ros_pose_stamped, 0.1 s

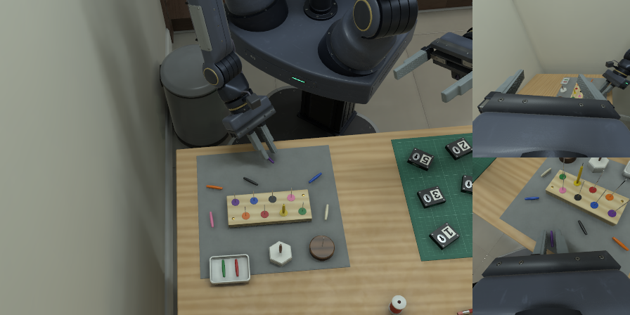R 392 109 32, 19 66 -73, 96 -28 0, 16. L 284 373 343, 93 -36 -7, -36 -84 -40, 110. Camera 987 503 1159, -41 -34 -85, -57 82 -5
right_pose: {position: {x: 0.3924, y: 0.1088, z: 0.0324}, orientation: {x: -0.743, y: -0.560, z: -0.292, w: 0.221}}
right_gripper: {position: 0.0162}
left_pose: {position: {x: 0.2841, y: 0.3732, z: 0.3435}, orientation: {x: -0.676, y: 0.281, z: -0.681, w: 0.014}}
left_gripper: {position: 0.1100}

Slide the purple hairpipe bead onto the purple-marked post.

right_pose: {position: {x: 0.3924, y: 0.1084, z: 0.0207}, orientation: {x: -0.742, y: -0.561, z: -0.293, w: 0.221}}
right_gripper: {position: 0.0122}
left_pose: {position: {x: 0.2839, y: 0.3733, z: 0.3436}, orientation: {x: -0.675, y: 0.281, z: -0.682, w: 0.015}}
